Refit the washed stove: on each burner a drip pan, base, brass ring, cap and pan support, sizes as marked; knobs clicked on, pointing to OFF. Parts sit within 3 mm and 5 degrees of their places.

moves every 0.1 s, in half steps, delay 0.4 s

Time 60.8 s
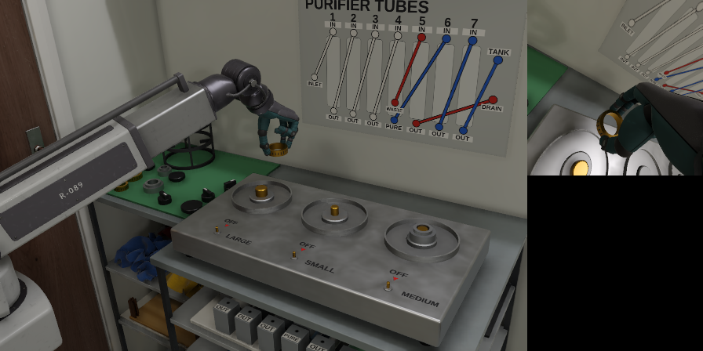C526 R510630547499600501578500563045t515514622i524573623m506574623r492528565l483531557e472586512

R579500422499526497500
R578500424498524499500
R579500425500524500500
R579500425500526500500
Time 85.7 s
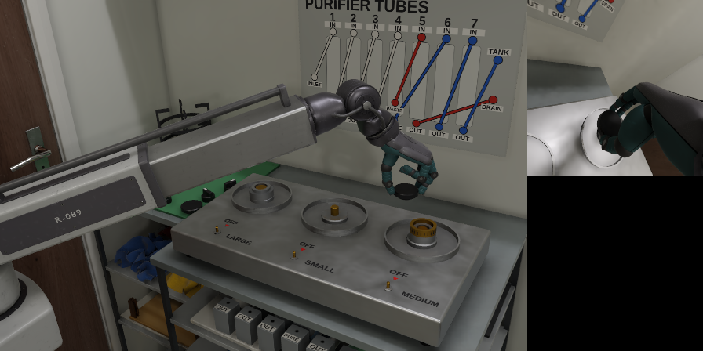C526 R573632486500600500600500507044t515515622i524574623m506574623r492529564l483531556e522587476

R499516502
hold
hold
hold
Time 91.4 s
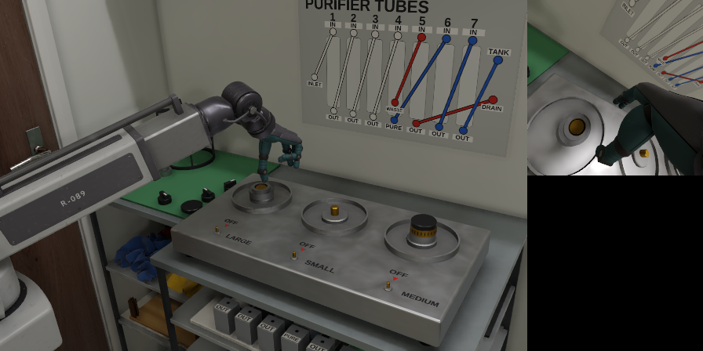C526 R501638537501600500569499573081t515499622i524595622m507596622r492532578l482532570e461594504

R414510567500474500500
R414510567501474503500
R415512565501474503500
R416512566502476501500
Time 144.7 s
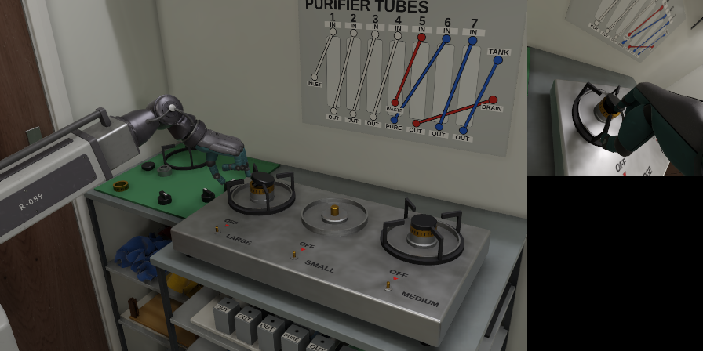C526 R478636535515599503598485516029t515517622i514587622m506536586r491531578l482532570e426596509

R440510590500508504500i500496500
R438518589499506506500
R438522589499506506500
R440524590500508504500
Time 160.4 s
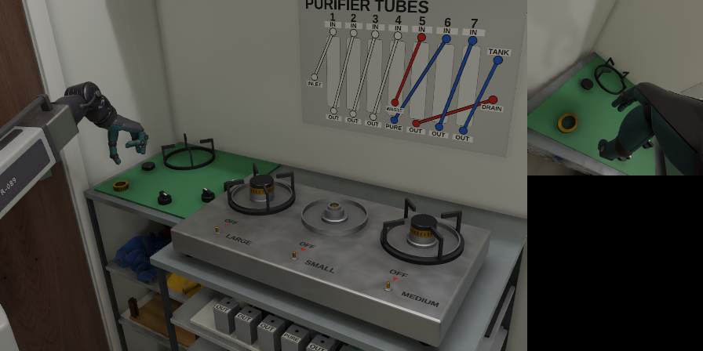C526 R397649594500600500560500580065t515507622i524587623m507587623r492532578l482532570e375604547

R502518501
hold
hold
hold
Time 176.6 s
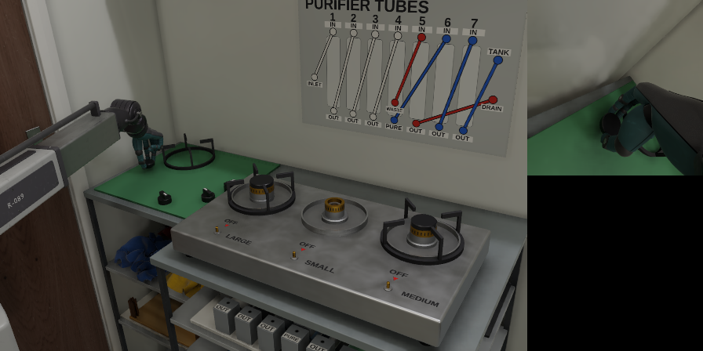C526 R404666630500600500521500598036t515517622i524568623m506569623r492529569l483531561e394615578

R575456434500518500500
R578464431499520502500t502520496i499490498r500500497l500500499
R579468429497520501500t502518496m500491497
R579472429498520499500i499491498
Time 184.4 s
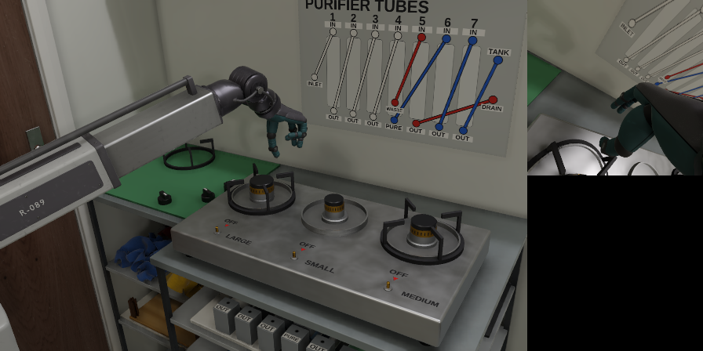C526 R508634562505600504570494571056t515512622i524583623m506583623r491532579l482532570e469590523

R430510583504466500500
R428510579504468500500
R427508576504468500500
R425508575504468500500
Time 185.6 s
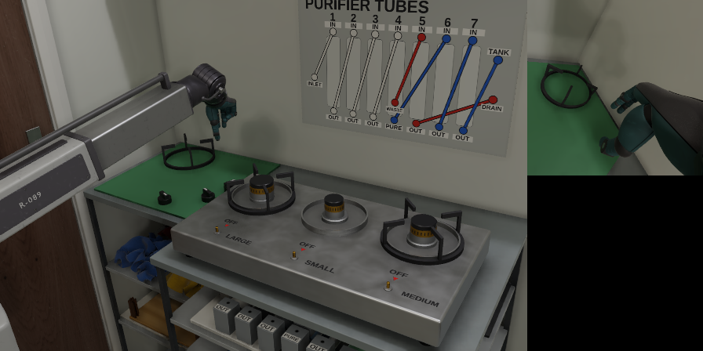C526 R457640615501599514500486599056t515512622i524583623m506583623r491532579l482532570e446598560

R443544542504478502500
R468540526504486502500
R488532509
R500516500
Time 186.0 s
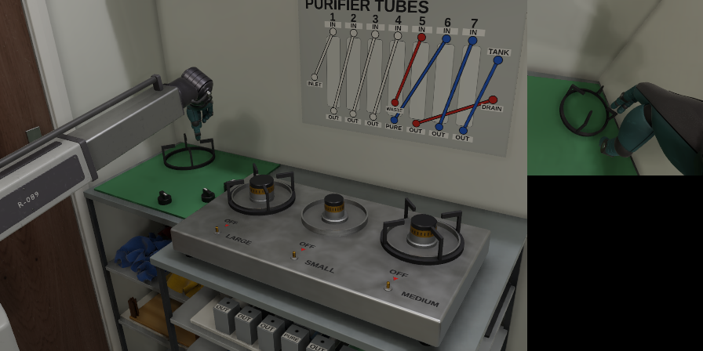C526 R441647628497599516480483597056t515512622i524583623m506583623r491532579l482532570e438603572

R503506499
hold
hold
hold
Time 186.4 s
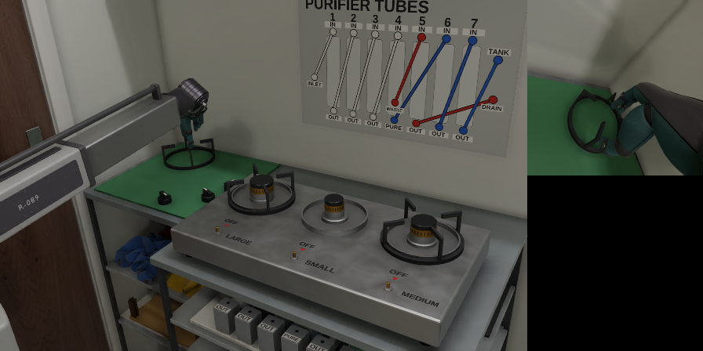C526 R438653630496598517476482595056t515512622i524583623m506583623r491532579l482532570e436610575

hold
hold
R504500497
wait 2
R501498498
hold
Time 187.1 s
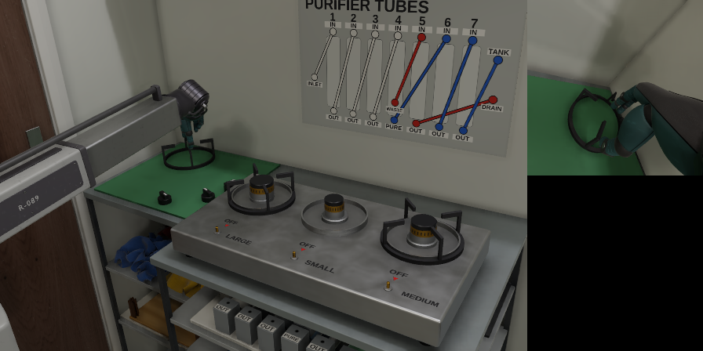C526 R438653630496598517476482595056t515512622i524583623m506583623r491532579l482532570e436610575

hold
Rt500498500i499504499m500496499
Rt500491501i497510499m499483495
Rt500484501i494516497m499467483
Rt500482500i494516496m500464473
Rt501486499i495511497m501472471
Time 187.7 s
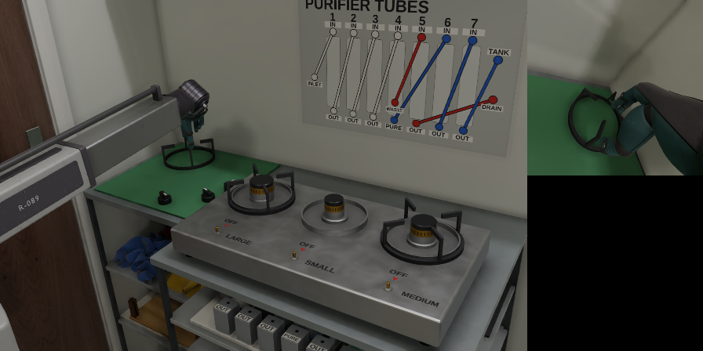C526 R438653630496598517476482595056t515511622i524583623m506582623r491532579l482532570e437610575

Rt500493499
Rm501494490
Rm501498496
R503502499t500502500i499499501
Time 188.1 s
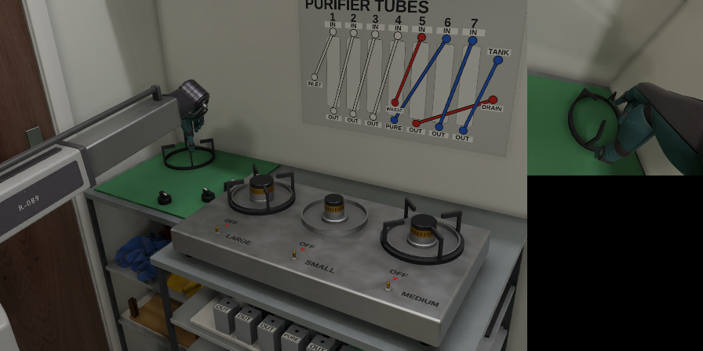C526 R438653630496598517476482595064t515493623i517601619m505543597r491532579l482532570e437610575

R502510496t500505500i499495502
R501520494t500508500i499492502
R501530494t500510500i500491503
R502534496t500511500i500490502
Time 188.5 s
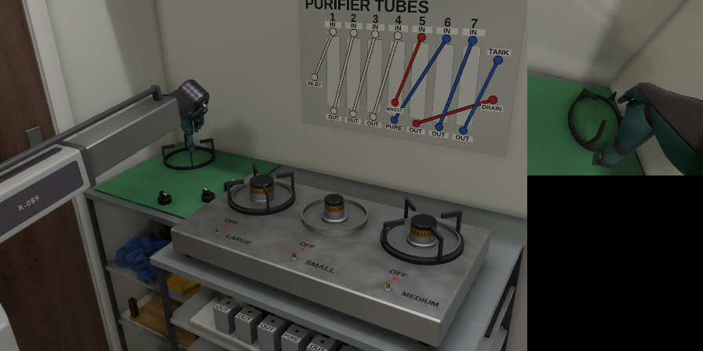C526 R438653630496598517476482595064t515491622i516603619m506537587r491532579l482532570e437610575

R501528498t500511500i500492502
R501518498t500510500i500491502
R501508498t501500500i500501500
Rt500507500i500493501m500499497r500499497l501500499
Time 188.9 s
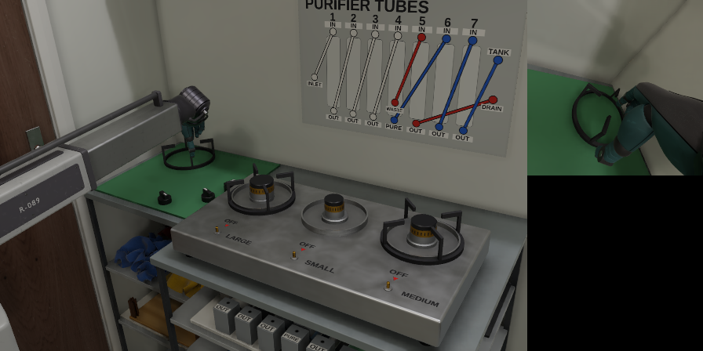C526 R438659629496598517476482595048t515501622i515592622m507537587r491532579l482532570e437615574

R502500501t500497499i500498500m500500499r500500499l500500501
Rt500501499i500496500l500500501
Rt500500499
R501500498t500502500
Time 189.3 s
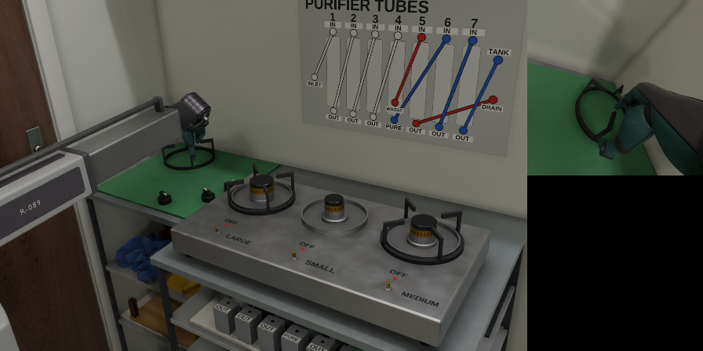C526 R438661629496598517476482595038t515508622i515587623m507536587r491532578l482532570e437617574

Rt500502500
Rt500502500m500500501
Rt500500501i500495500
R500502500t500503500i500491500
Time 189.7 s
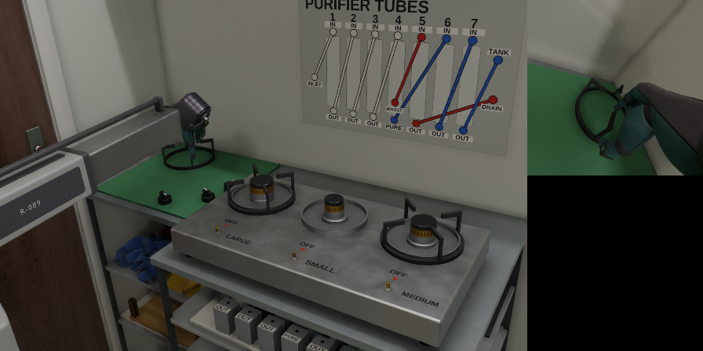C526 R438661629496598517476482595034t515511622i515583623m507537586r491532578l481532570e437617574

R501504498t500506500i500489500
Rt500509500
Rt500510500i500500501
hold
Rt500502500
Rt501509497i502479497m500499498r500499498l501500499
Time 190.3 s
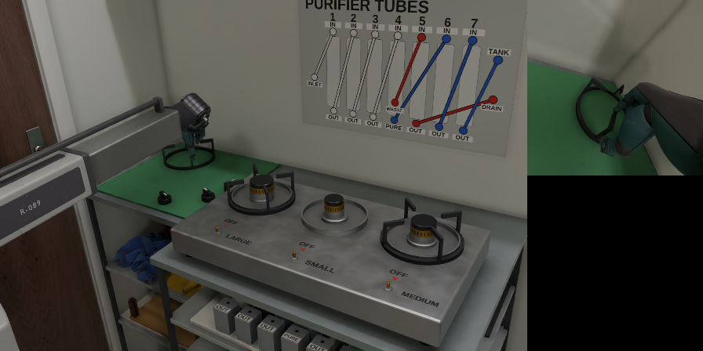C526 R438662629496598517476482595026t515515622i515576623m507537587r491532578l481532570e436618574

R502500501t503525491i505462490m500498496r500499496l502500497
Rt504537483i507452482m500498496l502499496
Rt504540482i505457483m500498496r500499496l502499496
Rt505543480i503457482m500498496r500499496l502499496
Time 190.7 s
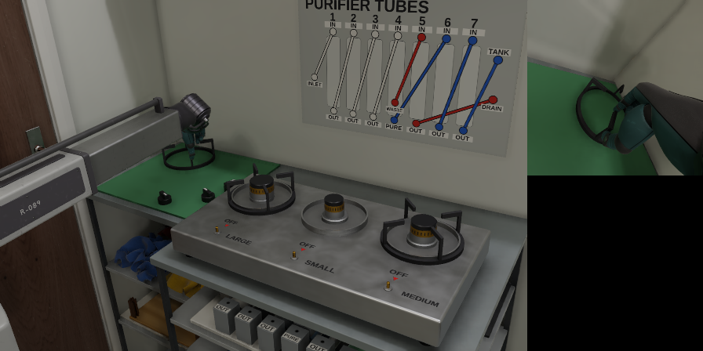C526 R438662629496598517476482595020t515521622i515577623m507536587r491532578l481532570e437618573

Ri505457482m500498496r500499496l501500496
Rt507542481m500499496r500499496l501500496
R501494498i506456482m500499496r500499496l501500496
R501488498502502501500m500499496r500499496l501500496
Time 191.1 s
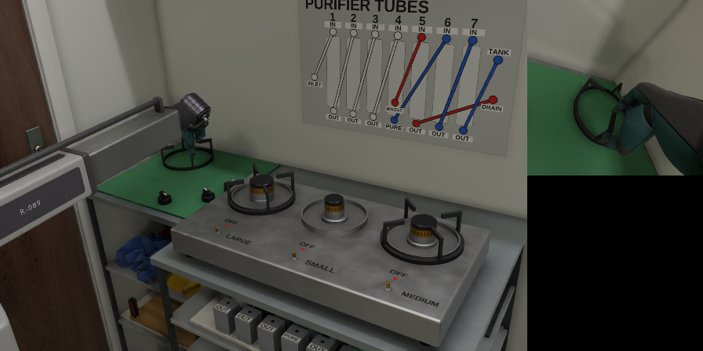C526 R438662629496599517476483595017t514520621i517572623m507533581r491530573l483530564e436618574

R505474496t508542480m500499496r500499496
R507458490502504501500m500499496r500500496l500500498
R514444478500508500500m500500496r500500496
R521432466500512500500
R530428453502518501500t504542480m500501498r500500496
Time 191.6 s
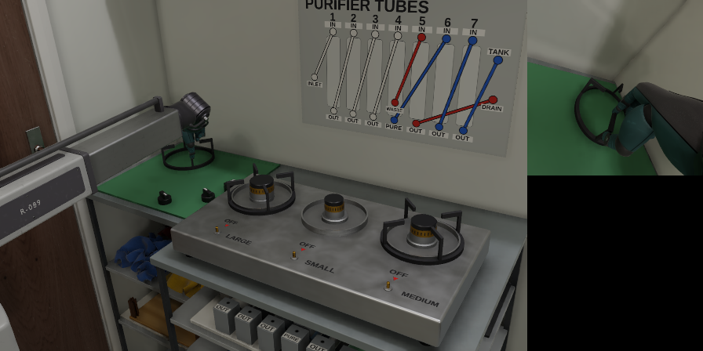C526 R438660628496599517477483596016t515520622i515572623m507532575r492529568l484530559e436616573

R540430440502522501500
R547440430502526501500
R550448425501528498500
R553454419501530498500
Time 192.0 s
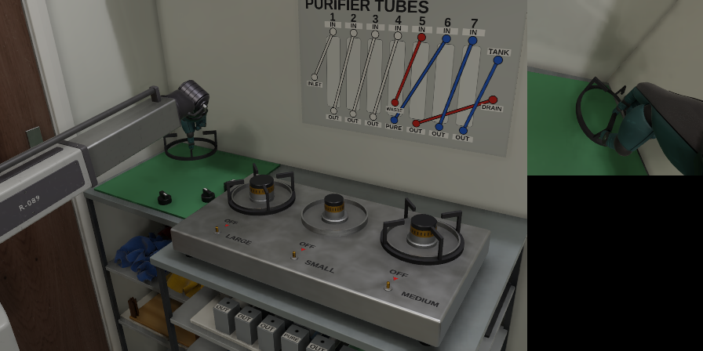C526 R442648623497599516483483597016t518520622i515572623m507532572r492529566l483530557e437604566

R555458416502532501500t502542480m500500499l501501500
R555464416502532501500
R557468415500532500500
R557470415500534500500
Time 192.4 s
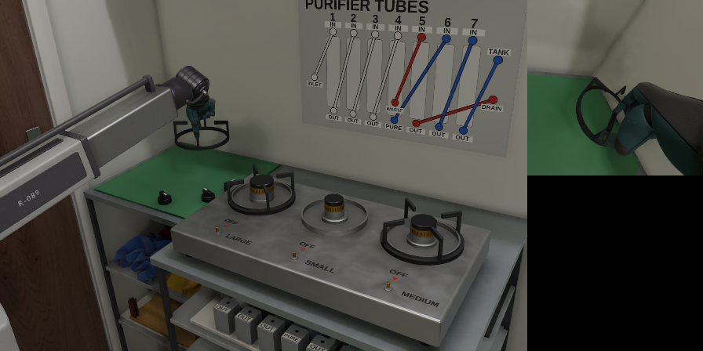C526 R452636608501599517503483598017t518520622i515572623m507532571r492529565l483530557e439595550

R557474415501534498500t505541481
R558476413501532498500
R558474413500532500500
R557476415498534499500
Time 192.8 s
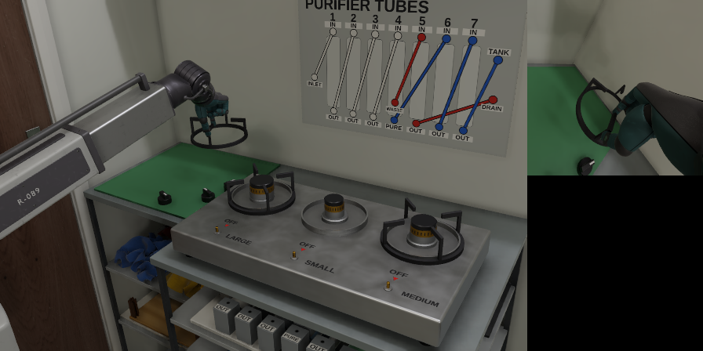C526 R464629590504599517527483595017t515521622i515572623m507532570r492529564l483531556e441589534

R557476415499534497500
R558476413501534498500
R558478413500534500500
R558478413498534499500
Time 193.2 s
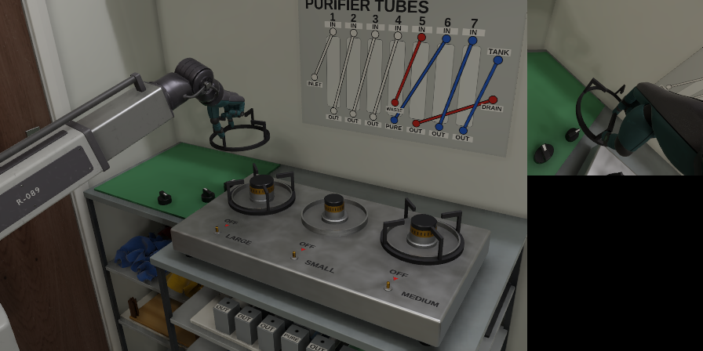C526 R476624571508599515549483585017t515520622i515572623m507532570r492529564l483531556e444585520

R558478413499534497500
R558482413499534497500
R560488414500534500500
R559494416500534500500
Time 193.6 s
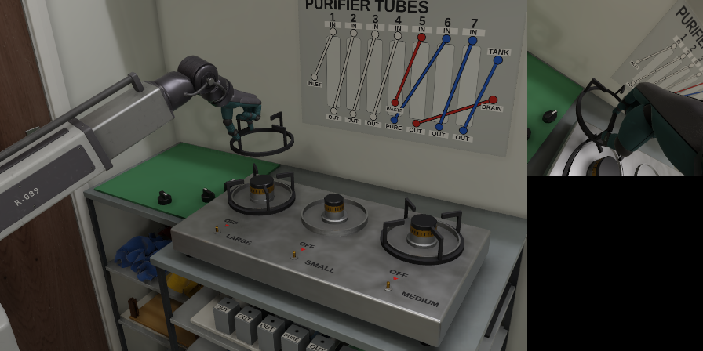C526 R488619552511599513569483570017t516520622i515572623m507532570r492529564l483531556e447581508

R559500416499534497500
R556510417499532497500
R555524420499532497500
R550540429498528499500
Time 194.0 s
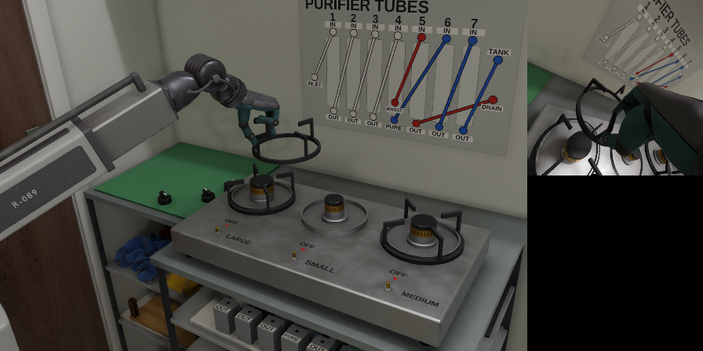C526 R501616533514599510584483551017t516520622i515572623m507532570r492529564l483531556e453579498

R541554441498524499500
R530560457499518497500t504542481
R519562474499512497500
R511552488
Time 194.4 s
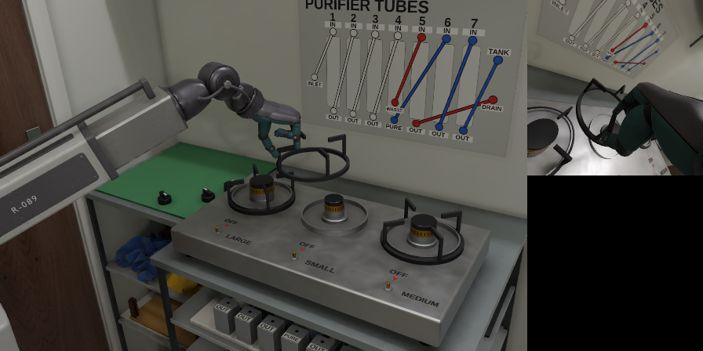C526 R513620515516599506594483529017t516520622i515572623m507532570r492529564l483531556e459584489

R506538494498502499500
R503522499
R502510501t504541482
hold
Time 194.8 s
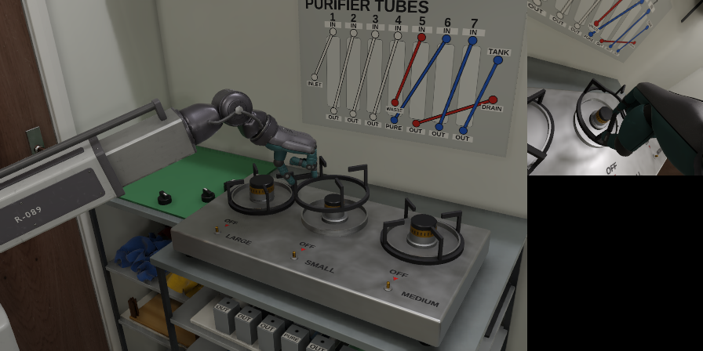C526 R519633506516599504597483518017t516520622i515572623m507532570r492529564l483531556e462594486

hold
hold
hold
R499498502
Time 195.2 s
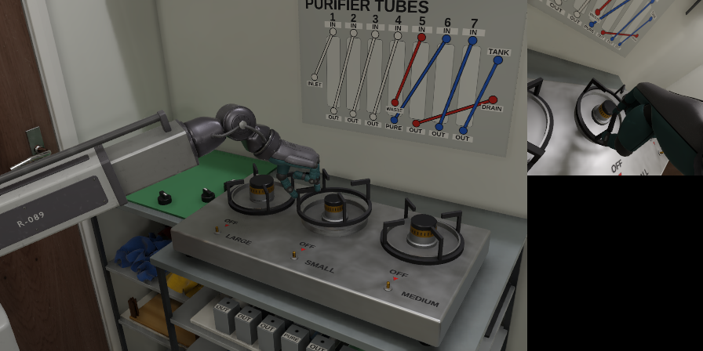C526 R519637505516599503597483518017t515520622i515572623m507532570r492529564l483531556e462597486

R498498504502500496500
hold
hold
hold
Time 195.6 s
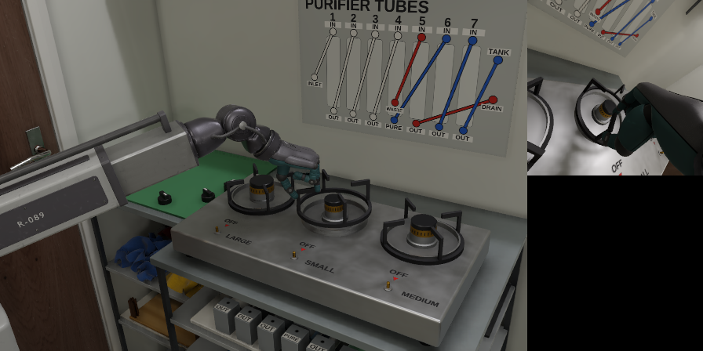C526 R519637505516599503597483518017t515520622i515572623m507532570r492529564l483531556e462597486

R501504503499500497500
R500510504500500496500
R496514503502500492500
R493514501502500488500
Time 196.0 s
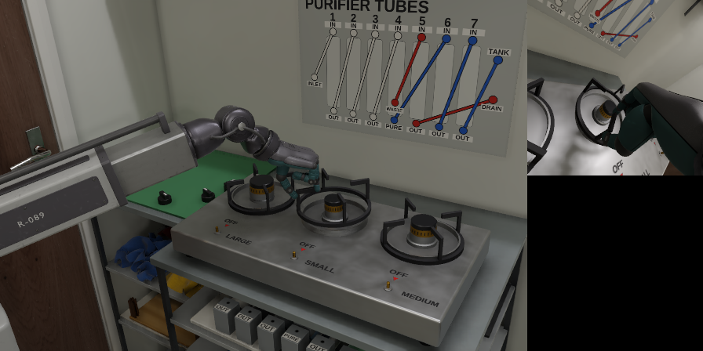C526 R519637506517598504597482518017t515520622i515572623m507532570r492529564l483531556e461597486

R497514501
R501512503
R505508503500500500500
R506502501501500503500
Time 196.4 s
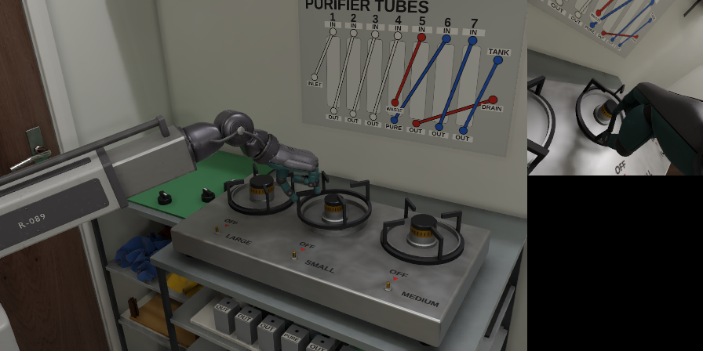C526 R519640506521598504596479518017t515520622i515572623m507532570r492529564l483531556e459602486

R508500502499500506500
R507498504498500508500
R505498503498500508500
R503496499499500506500
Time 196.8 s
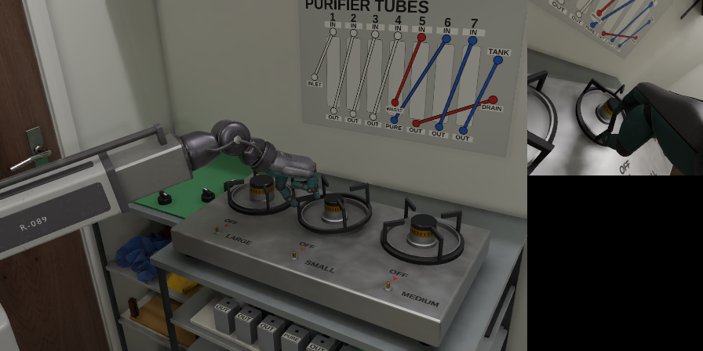C526 R519643506522597505596477518017t515520622i515572623m507532570r492529564l483531556e460603486

hold
hold
hold
R501502503
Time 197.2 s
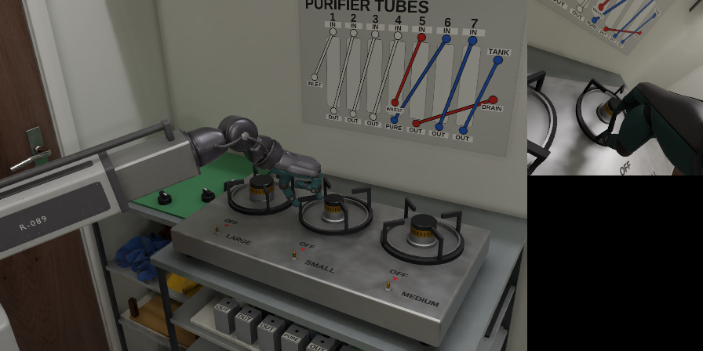C526 R520643507515599503597485518017t515520622i515572623m507532570r492529564l483531556e463601487

R503504504503500499500
R501506503
R500506500
hold
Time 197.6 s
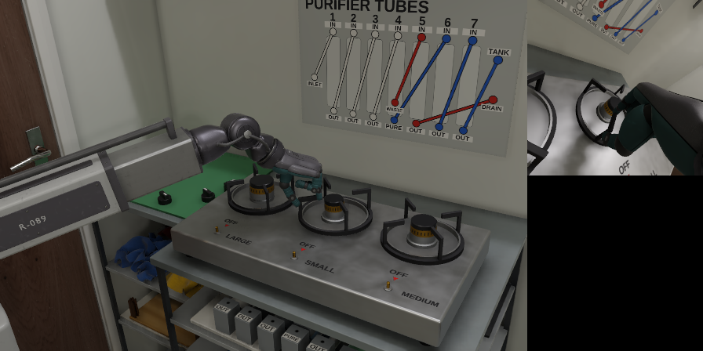C526 R520643506515599503597485518017t515520622i515572623m507532570r492529564l483531556e464601487

hold
R502504501499500502500t503532488i505466489r500500499
R499502502t501512497i502488498
R499500502t499500500i498500500r499500500l499500500
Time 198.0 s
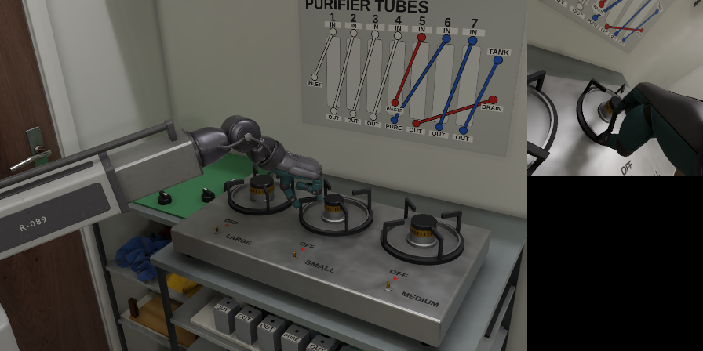C526 R520644507515599505597485518017t515521622i515572623m507532570r492529564l483531556e464602486

Rt499500500i497501500r499500500l499500500
R499496502t500499500i498500500r500500499l501500500
R500490500i499500500r501500500l501500500
R500480500t501498500i499501500
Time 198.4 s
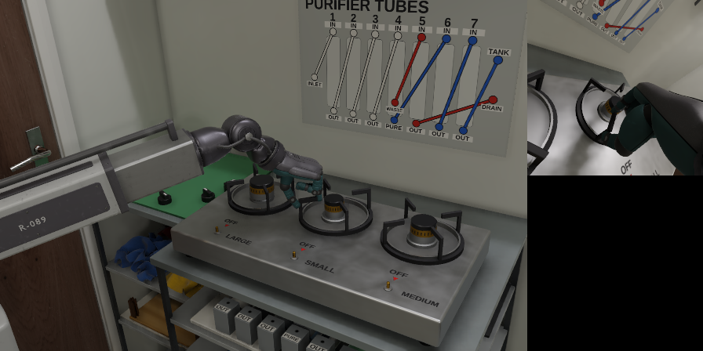C526 R520644506514599504597486518018t515520622i518573623m507532570r492529564l483531556e464602487

R500472500t501495500i500504500m500500504r500500503l500500502
R501460503t500497500m500501507r500499506l500500508
R501452503t500499500i500502500m499503512r499501509l500500511
R500462500t500502500i500499500l500500506
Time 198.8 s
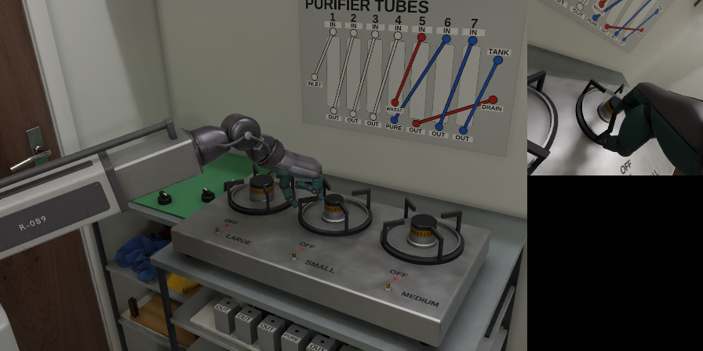C526 R520642507514599504597486518021t514518622i515575623m507532570r492529564l483531556e464600486

R502476501l500500505
R502490501t500502500m500501503r500501503l500500504
Rm500501503r500501503
Rm500501503
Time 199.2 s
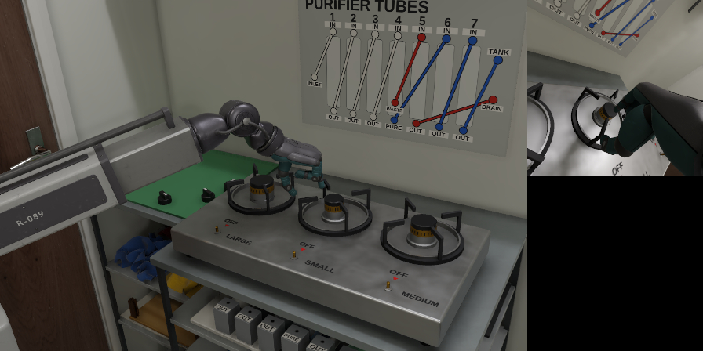C526 R520634507514599504597486518026t515515622i515579623m506534579r492529572l483531564e464593487

Rm500501503r500501502l500501502
hold
Rl500501502
Ri500501500m500500502
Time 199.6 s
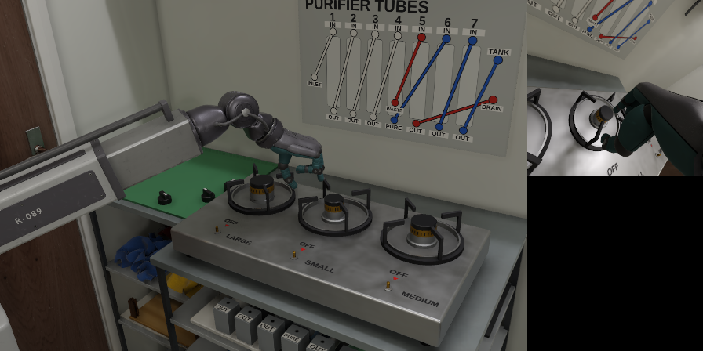C526 R520632507514599504597486518025t515517622i515578623m506536586r492531578l482531569e464592487

Rt500494501i501508499m499505507
Rt500484501i503517498m498525528
Rt500477501i506522497m498545534
Rt500479499i505518496m499555526
Ri506510498m502541511l500501501
Rm502527501
hold
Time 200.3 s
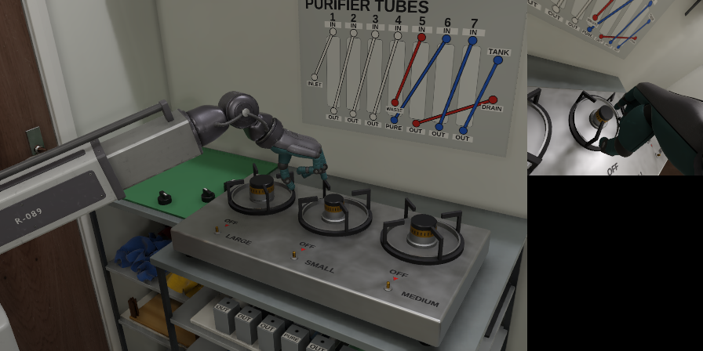C526 R520632507514599504597486518057t515503623i518593622m504558613r492531578l482532570e464592487

hold
R490498518500506500500t500504500i500497501m500495500
R478498536499512502500t500508500i500494502m500490500
R466500559498520504500t500510500i500491502m500487500
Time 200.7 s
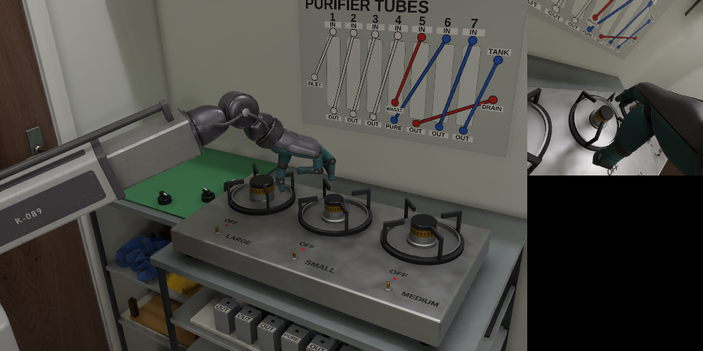C526 R520632507514599504597486518093t515491622i524603619m506603623r492531579l482532570e464592487

R455502575498528504500t500511500i500490502m500488500
R448500588500534504500t500511500i500491502m500489500
R445500593500536504500t500511500i500492501m500489500
R445500593500534504500t500510500i500491501m500489500
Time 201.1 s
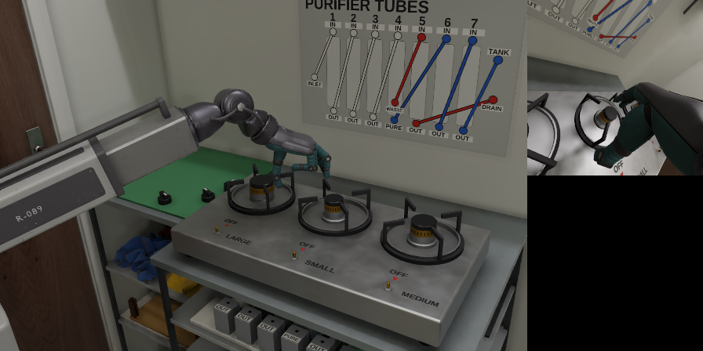C526 R516631513513599503599487510083t515498622i524597621m506595623r492531579l482532571e460591495

R443500592499534506500t500507500i500490500m500489500
R443502592501536507500t500506500i500490500m500489500
R445502593502536505500t500505500i500489500m500495500
R445504593502534505500t500506500i500489500m500495500
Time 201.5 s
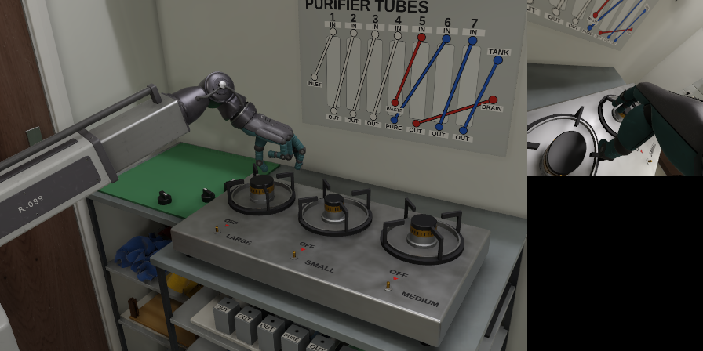C526 R504631533511599500598489484057t515511622i524586623m506581623r492531579l482532571e451590519

R446508591501534507500t500507500i500495500
R444514590501534507500t500508500i500496500
R447522590502534505500t500501499i500496499m500497499r500500499
R448532588502532505500t501514496i499490498m500491497r500499496l501499498
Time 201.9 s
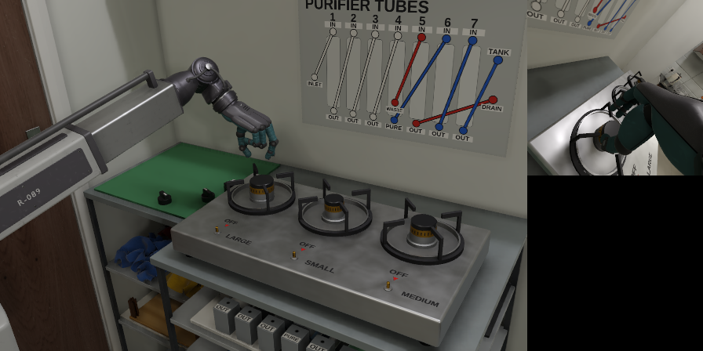C526 R491632552507600498591493459039t515518622i524572623m506571623r492531579l482532571e444589543

R451544582503530506500t500502500i499500500m501500500r500500499l500500501
R456560572503528504500t500506499i500499500m500499500r500500499l501500500
R466574559503524504500t501514496i499495499m500495498r500499496l501500498
R476582539503516504500t500498501i501503501m500503501r500500501l500501501
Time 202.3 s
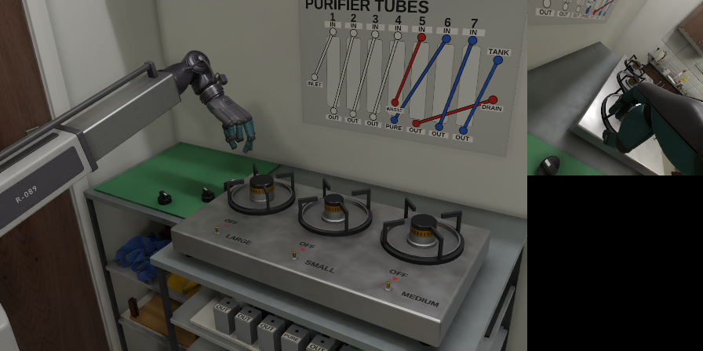C526 R479637572503600498578497437025t515525621i524566622m506566622r492531578l482532570e439592567

R486580522501508503500
R494560511t499490503i501506501
R500538504
R503518499502500501500
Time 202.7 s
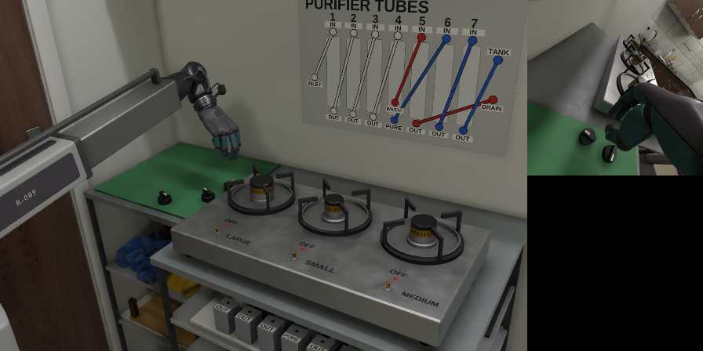C526 R471652585500600500565500424011t516536619i523563622m506562621r492531576l482532568e436604582

hold
hold
hold
hold
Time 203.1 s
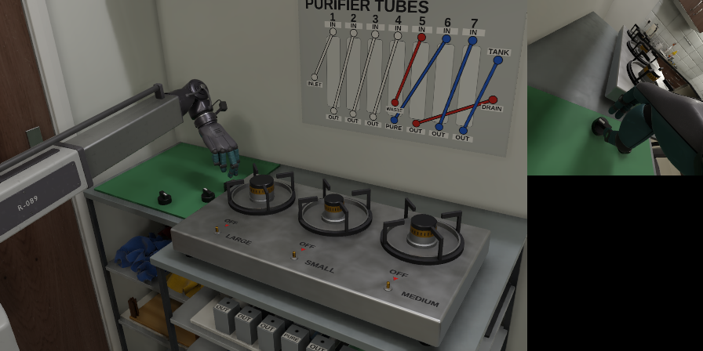C526 R470661586500600500564500423027t515527622i524568623m506569623r492531579l482533571e436612584

hold
hold
R501500498
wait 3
R504516497t500504500i500496500m500496500
R506530497t500506500i500495500m500495500
R506534497500502500500i500494500m500495500
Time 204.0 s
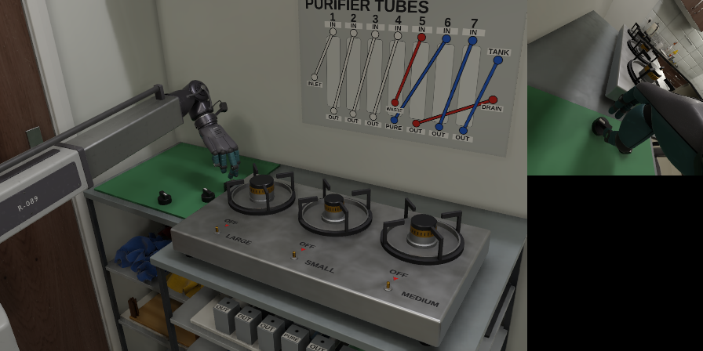C526 R470661586500600500564500423027t515527622i524569623m506569623r492531579l482533571e436612584

R503528499t500505500i500494499m500495500
R502516501t500504500i500495499m500495500
Rt500504500i500496499m500495500
R501500498t500504500i500499500m500495500
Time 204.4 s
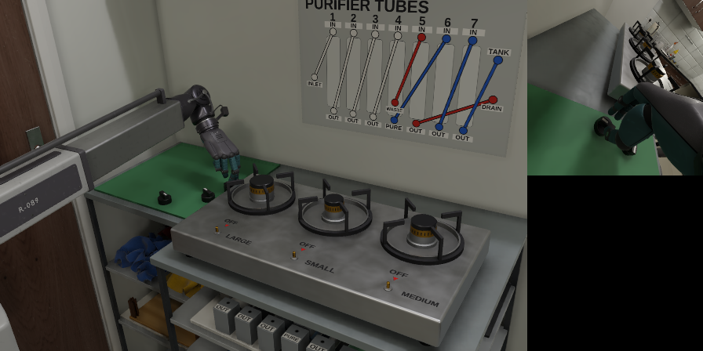C526 R471667586500600500564500423016t515532622i524563623m506563623r492531579l482533571e437617583

R501500498t500499500i500504501
Rt501507497i499500500m500496498r500500498l501499499
Rt502516493i499495499m499493496r500499496l501499496
Rt502522491i498491498m499491495l502499496
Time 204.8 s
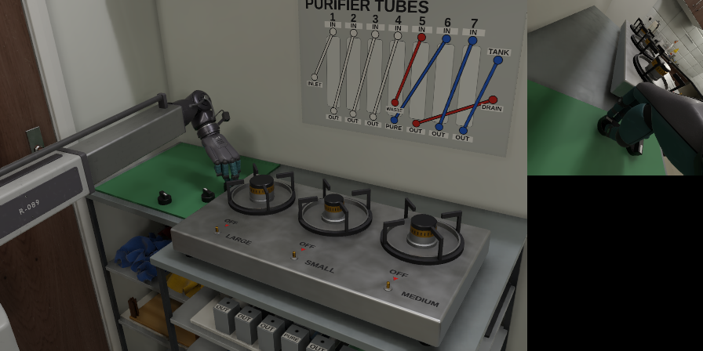C526 R471668586500600500564500423010t515535622i524560622m506559623r492531579l482533571e437618583

Rt501519492m499490495r500499496l502499496
Rt501519492i499490497m500489495r500499496l502499496
Rr500499496l501499496
Rr500499496l501499496
